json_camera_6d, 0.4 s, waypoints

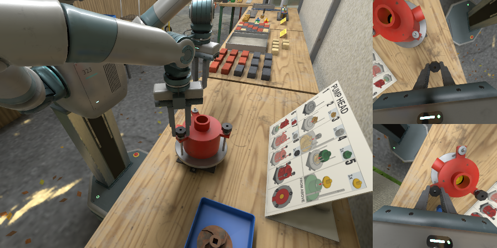R -18 24 598, 2 75 66, 100 -7 4, 32. L 56 -166 762, 2 75 66, -80 -38 46, 32. Base. Camera 586, -2 -75 -67
{"right": {"position": [-0.018, 0.024, 0.598], "rotation": [-0.073, -0.662, 0.746, 0.997, -0.066, 0.039], "gripper": 0.032}, "left": {"position": [0.056, -0.166, 0.762], "rotation": [-0.593, 0.544, -0.593, -0.805, -0.381, 0.455], "gripper": 0.032}, "base": [0.000, 0.000, 0.000]}

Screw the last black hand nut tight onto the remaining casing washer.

{"right": {"position": [-0.018, 0.024, 0.599], "rotation": [-0.528, -0.555, 0.642, 0.849, -0.364, 0.383], "gripper": 0.045}, "left": {"position": [0.056, -0.166, 0.762], "rotation": [-0.593, 0.544, -0.593, -0.805, -0.381, 0.455], "gripper": 0.022}, "base": [0.000, 0.000, 0.000]}
